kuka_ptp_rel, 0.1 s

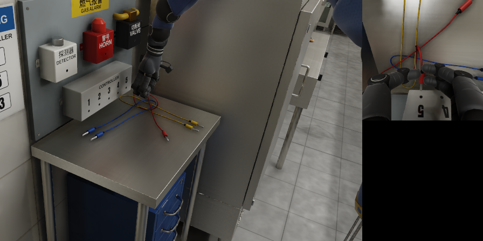R joints 30 123 -96 94 -21 18 52, 87 -1040 86, 7 -12 -99, 90 43 1, 3, tips 0 -15 159, 15 7 160, -15 13 161. Torso joints 777. Base. Camera 818 -37 701, -60 -63 -50, -77 62 13

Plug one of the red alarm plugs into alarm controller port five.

PTP_REL {A1 -0.10, A2 -0.27, A3 -0.02, A4 -0.45, A5 0.13, A6 0.32, A7 -0.45}
GRIP(0.0)
